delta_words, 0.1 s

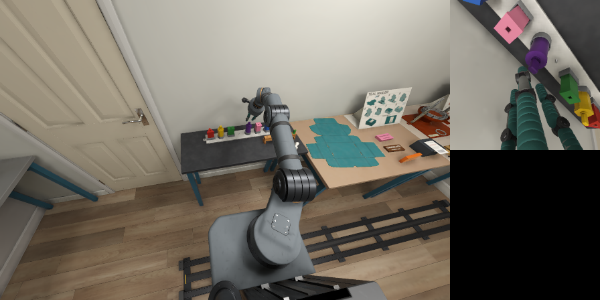R 179 719 857, -10 89 44, 17 45 -88, 36. Base. Head -9 52. Camera 882, 0 79 61, 100 0 0

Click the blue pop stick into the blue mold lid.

R right 0 tipaway 0 B500489500
